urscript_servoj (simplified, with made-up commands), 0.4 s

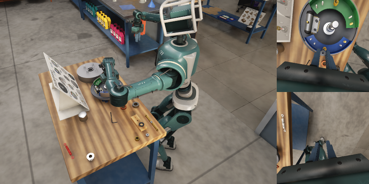R joints 98 75 -79 112 -80 106 -122, 385 -359 204, -1 1 -100, -33 -95 -1, 22. L joints 96 53 -94 116 91 -82 18, 424 188 119, 9 -8 -99, -71 -71 0, 18. Torso joints 384. Base. Camera -8 1081 947, 19 -72 -67, -96 -26 1
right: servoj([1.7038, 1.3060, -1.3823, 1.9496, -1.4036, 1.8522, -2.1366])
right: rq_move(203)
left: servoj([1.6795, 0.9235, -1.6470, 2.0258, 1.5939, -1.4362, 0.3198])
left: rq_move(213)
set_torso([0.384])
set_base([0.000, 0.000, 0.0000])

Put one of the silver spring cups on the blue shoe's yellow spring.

left: servoj([1.6686, 0.9059, -1.6484, 2.0322, 1.5828, -1.4266, 0.3442])
left: rq_move(254)
set_base([0.000, 0.000, 0.0005])
